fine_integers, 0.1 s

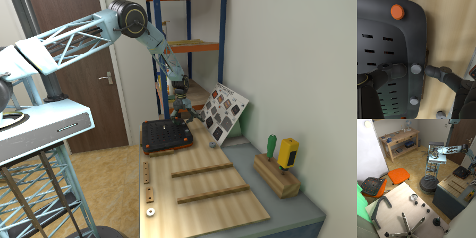R 129 802 60, 2 2 -100, 63 77 3, 33, tips 0 -30 157, 30 125 157, 0 26 160, -30 124 157. Base. Camera 798 -8 588, -60 68 -43, 77 64 -5
12900,80168,6045,10507,29476,458,3295,0,-3021,15735,3034,12454,15696,0,2604,16018,-3034,12435,15732,0,0,0

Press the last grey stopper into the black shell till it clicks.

13507,79001,7593,10634,29426,454,4289,0,-3721,15835,3034,12480,15669,0,3004,16018,-3034,12478,15733,3,8,-1
